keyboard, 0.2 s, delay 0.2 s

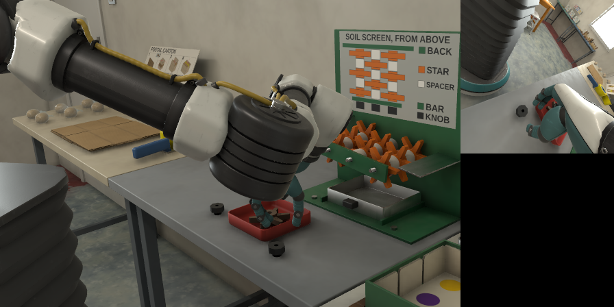R 60 411 892, 9 99 4, -91 7 41, 40, tips 15 19 125, 24 74 125, 6 74 125, -10 40 67, -21 39 60. Base. Camera 480, -2 30 95, 100 8 0

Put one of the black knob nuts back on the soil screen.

> f1 s1 k1
